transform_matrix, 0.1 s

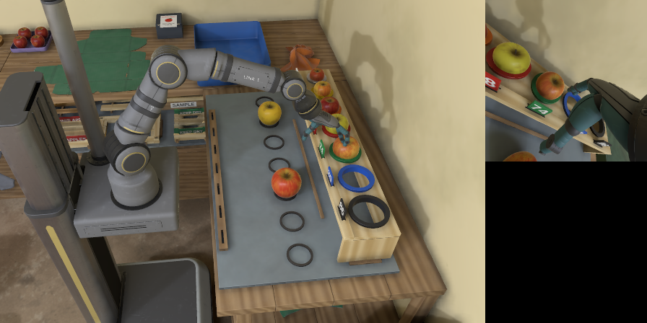R 607 28 197, 0 0 -100, 97 -23 0, 81, tips 13 -18 99, 17 94 102, 3 97 101. Base. Camera 282 -873 1028, 7 71 -70, 99 -10 0
matrix: 0.228 0.974 0.001 0.607 0.974 -0.228 -0.002 0.028 -0.002 0.002 -1.000 0.197; gripper: 0.081; thumb: 0.013 -0.018 0.099; index: 0.017 0.094 0.102; middle: 0.003 0.097 0.101
base: 0.000 0.000 0.000

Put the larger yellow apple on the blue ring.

matrix: 0.177 0.984 0.003 0.585 0.984 -0.177 0.006 0.100 0.006 0.002 -1.000 0.198; index: 0.018 0.097 0.100
